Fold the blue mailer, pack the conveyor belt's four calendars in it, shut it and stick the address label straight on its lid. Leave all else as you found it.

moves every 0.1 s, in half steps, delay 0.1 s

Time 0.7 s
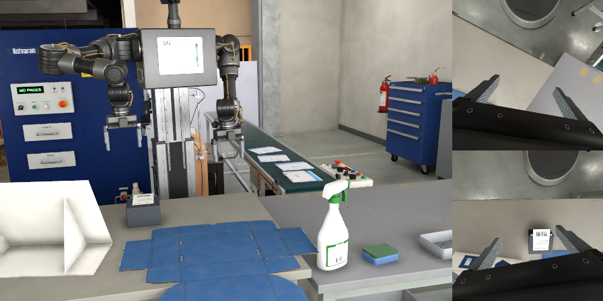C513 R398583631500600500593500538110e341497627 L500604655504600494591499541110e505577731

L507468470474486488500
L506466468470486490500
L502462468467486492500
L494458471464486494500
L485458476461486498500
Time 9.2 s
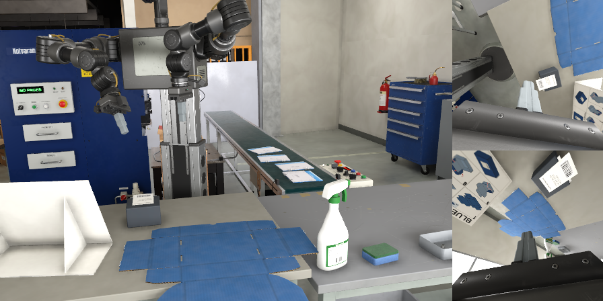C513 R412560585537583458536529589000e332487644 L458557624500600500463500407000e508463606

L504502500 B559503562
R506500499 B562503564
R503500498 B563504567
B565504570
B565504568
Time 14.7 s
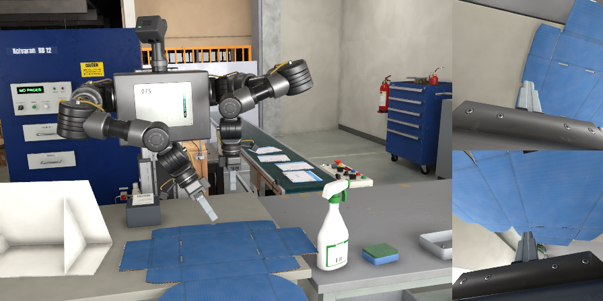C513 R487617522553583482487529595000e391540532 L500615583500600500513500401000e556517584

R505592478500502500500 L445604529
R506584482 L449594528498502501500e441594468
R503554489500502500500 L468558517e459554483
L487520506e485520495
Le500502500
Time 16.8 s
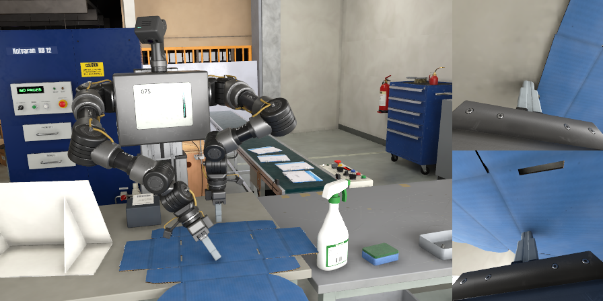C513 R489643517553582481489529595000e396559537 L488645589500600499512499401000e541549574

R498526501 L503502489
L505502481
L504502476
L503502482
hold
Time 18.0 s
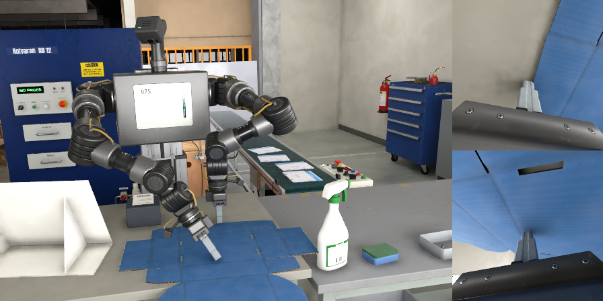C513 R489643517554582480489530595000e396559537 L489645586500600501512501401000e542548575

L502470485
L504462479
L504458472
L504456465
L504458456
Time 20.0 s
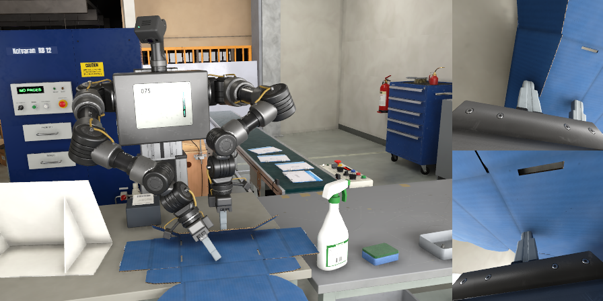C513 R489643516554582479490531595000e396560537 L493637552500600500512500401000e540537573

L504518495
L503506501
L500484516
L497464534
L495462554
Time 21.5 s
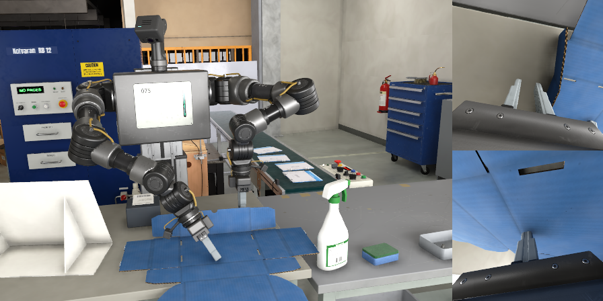C513 R489643516554582480489530595000e396559537 L512631583500600500512500401030e566534590

L591510531
L556506520
L522504505
hold
hold
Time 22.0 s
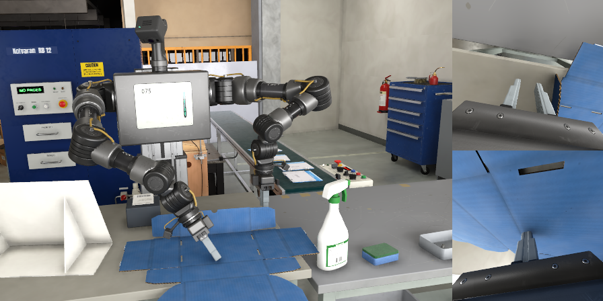C513 R489643516553582480489530595000e396559537 L530633590499600500512500401030e580533608

hold
hold
L502504496
L501504495
hold
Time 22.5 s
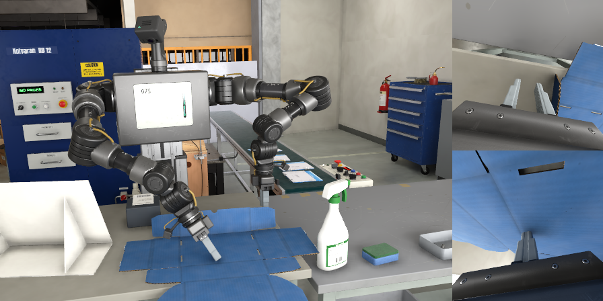C513 R489643516554582480489530595000e396559537 L530633589500600500512500401030e580533608

L502502496500500500500
hold
hold
L505502474500500500540
R497528507 L509502450500502500540
L510502440500502500540
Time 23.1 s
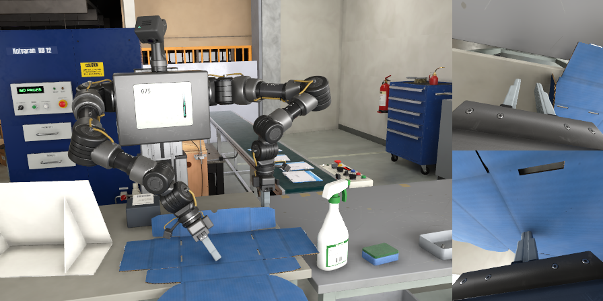C513 R489643516554582480489530595000e396559537 L531633586500600500512500401031e579533607

L510500440500502500540
L501502448500500500527
L491504454
L474504457
L458504458
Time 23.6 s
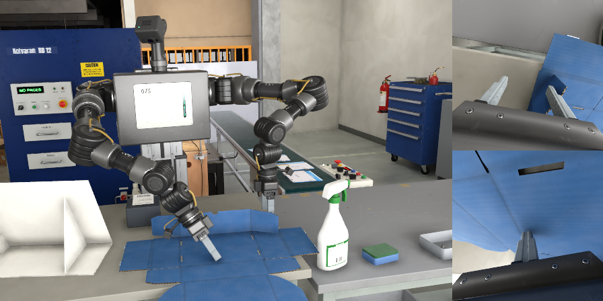C513 R489643516554582480490531595000e395559537 L531633572500600500512500401079e575533601

L446504465e457500449
L435506474e452500447
L430508481
L430508484503502501480
L437506484
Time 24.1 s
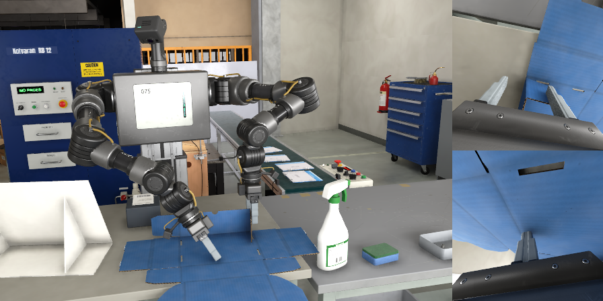C513 R489643516554582480490530595000e395559537 L515633564500600499512499401079e564533589

L448502484503502501460
L467502492501502502464
L480502498500500500460
L493502500500500500471
L499502498
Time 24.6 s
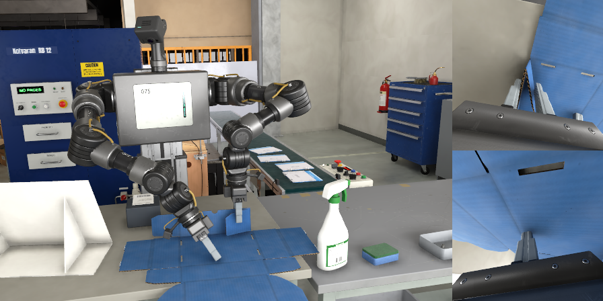C513 R489643516554582480490530595000e395559537 L505633563501600500511500401021e555535581

L501502497501500502497
hold
hold
L502502499500500500494
L502502499500500500494
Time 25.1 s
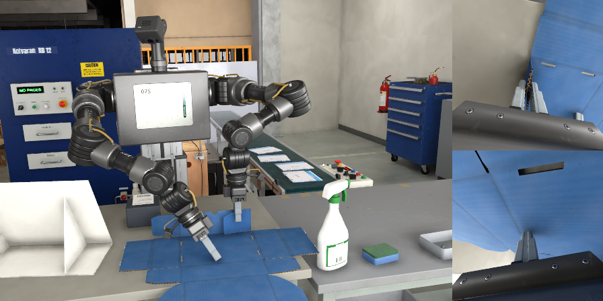C513 R489643516554582480490530595000e395559537 L505633563500600499511499401010e555535581

L501502497502500499540
L501502495502500499540
L504502491500502500540
L509502483500502500540
L515502479501500502529
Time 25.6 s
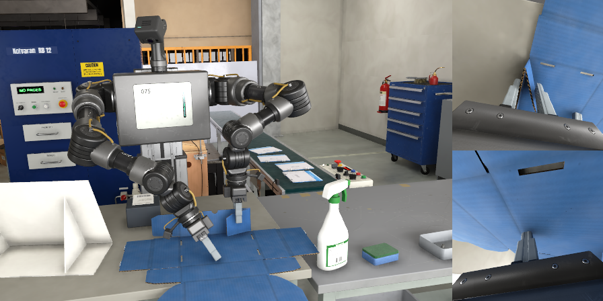C513 R489643516554582480490530595000e395559537 L505633562500600499511499401038e555535581

L532502483
L548502490
L555504502e533488524
L556504508e535492528
L555502506e538496531
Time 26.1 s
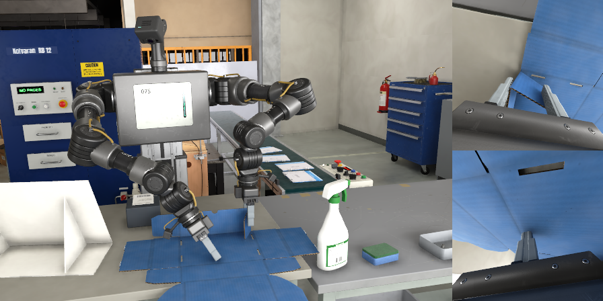C513 R489643516554582480490530595000e395559537 L517633560500600500511500401060e562533587

L555502502502504499460
L550500486500526500460
L541500471500548500460
L534500460500558500460
L530502456500560500468
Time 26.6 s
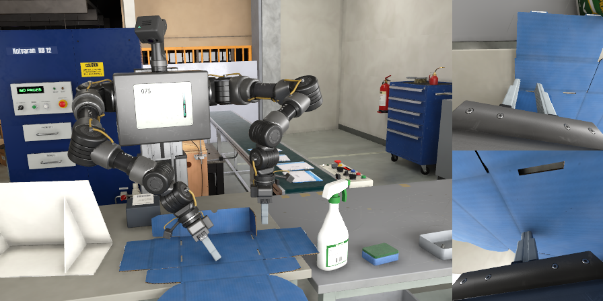C513 R489643516554582480490530595000e395559537 L528633557500600500487500401024e567532592

L523504453500562500500e482484483
L517506450500562500500e477486477
L513504448500562500500
L512506446500560500500
L515508440499560498500
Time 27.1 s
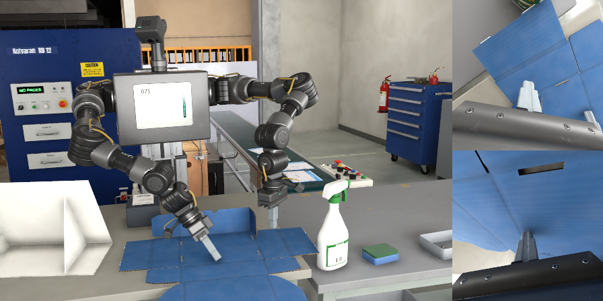C513 R489643516554582480490530595000e395559537 L533633545500600500436500423000e562529587

L517510431499562498500e462512469
L521510422500562500500e459526467
L524512413500562500500e446532460
L531514411500560500500e432534457
L538520416500552500500e421550459
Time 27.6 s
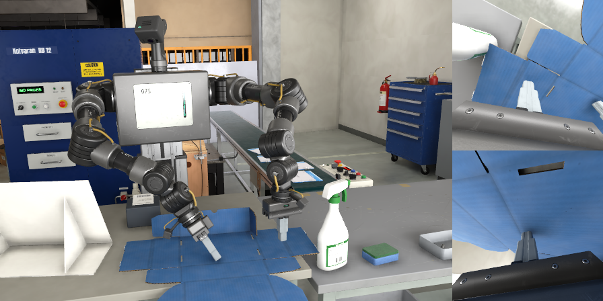C513 R489643516554582480490530595000e395559537 L538635525500600500405500469000e550533578

L552534431500532500500e417566464
L564550452e417582475
L550544467497502499500
L524526481497502499500
L508518493
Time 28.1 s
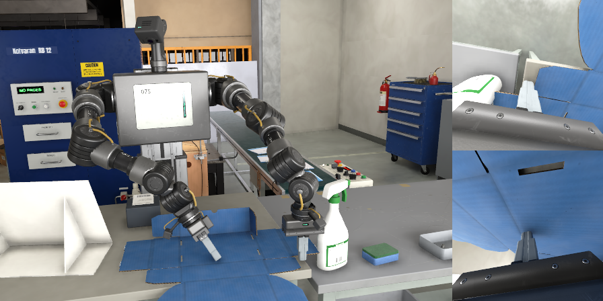C513 R489643516554582480490530595000e395559537 L550643512500600500401500489000e530551570

L502516496
L503514498
hold
hold
L499510498
L495510499
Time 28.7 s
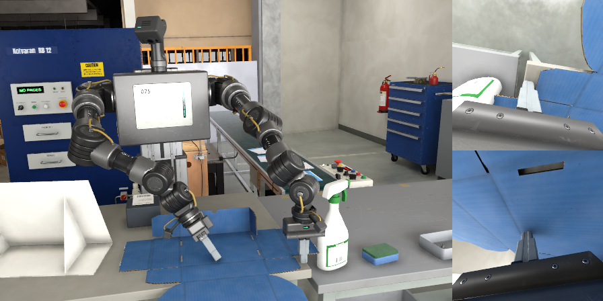C513 R489643516554582480490531595000e395559537 L550645512500600500401500489000e528554570

L487508498
L480508498
hold
L495508496
L495498496
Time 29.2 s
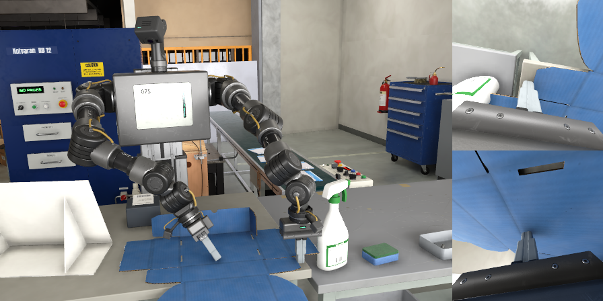C513 R489643516554582480490531595000e395559537 L548645512501600500401501489000e528552570

L493484497
L491468496
L484454496e514460501
L474450495
L465450493
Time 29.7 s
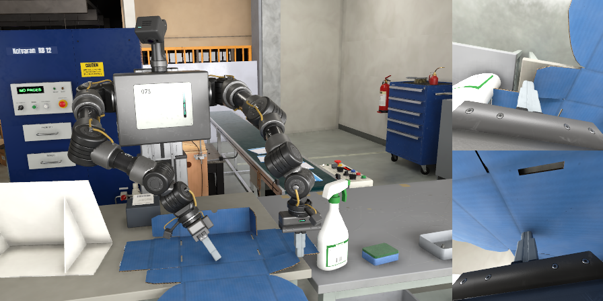C513 R489643516554582480490530595000e395559537 L547638512501600500401501489000e531546570

L455456492
L447462490
L443474490495500503500
L438484491489500502500
L443494490487500501500
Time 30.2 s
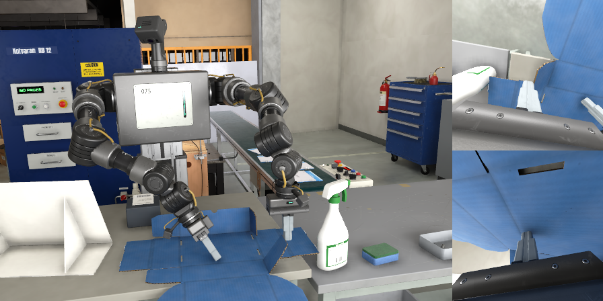C513 R489643516554582480490531595000e396559537 L537626511501600498401501489000e534535570

L443502490487500501500
L433512489486500499500
L424524487486500499500
L424538487487500498500
L433550489488500500500
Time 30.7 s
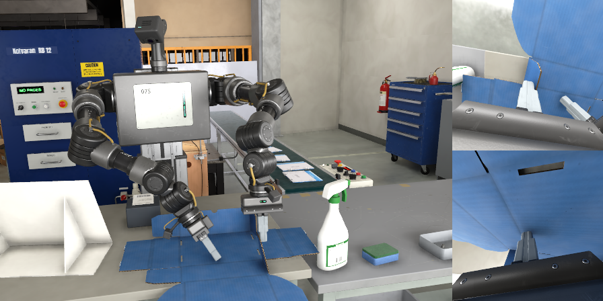C513 R489643516554582480490530595000e395559537 L519627508502599485401500489000e537533571

L448558492
L465562496
L479558496500500500500
L491546496
L497526495
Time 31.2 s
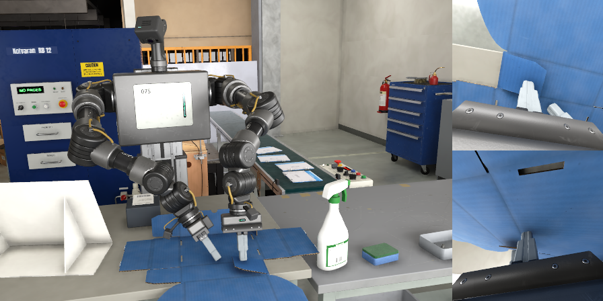C513 R489643516554582480490530595000e395559537 L506641507502598480401500489000e530544569

L500518496
L505496497
L513470499
L531444500
L549434503
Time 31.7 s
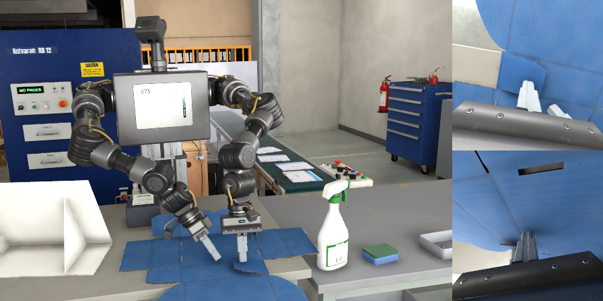C513 R489643516554582480490530595000e395559537 L507639507502598480401500489000e531542569

L569444505
L579462506
L574482507
L561490505
L536466509
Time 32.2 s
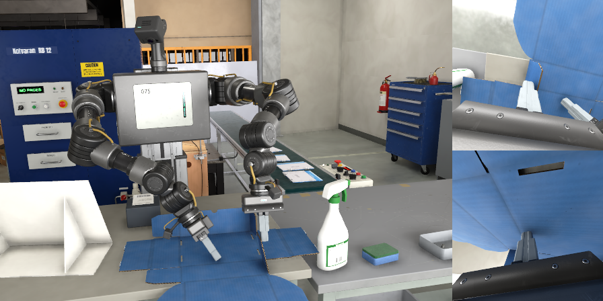C513 R489643516554582480490530595000e395559537 L524626509502598479401500489000e544533574

L516438511e525446518
L504452507e513460511
L501484502e505486504
hold
hold
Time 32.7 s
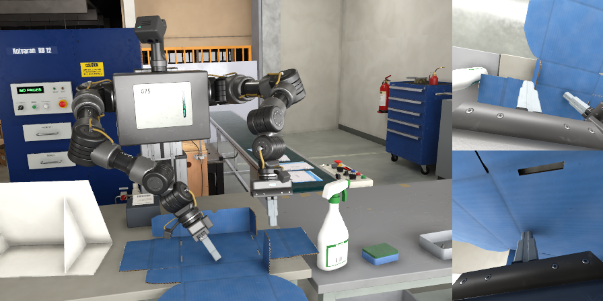C513 R489643516554582480490531595000e396559537 L528616512502598479401500489000e549525578

hold
hold
R499504505 L450506518495500515500
R491478508 L397508539489498532500
R465444519506500510500e476444480 L376510550487496541500
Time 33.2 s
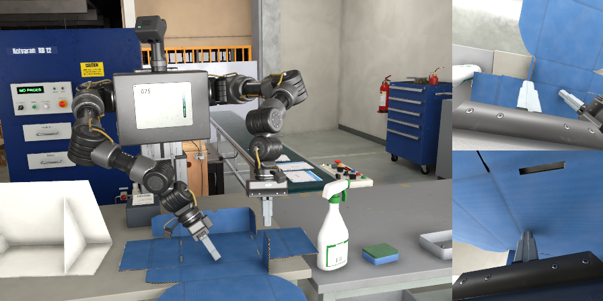C513 R488642517553583481489529595000e396559537 L521617514495597477401493489000e551526579

R432418534508502516500e463418473 L374512551487496541500
R413412541508504521500 L383538545485498542500
R410416545509502523500 L397570534486498543500
R416434558510502524500 L413594527486496543500e518616534
R422452575510502524500 L431598521487496541500e510612536
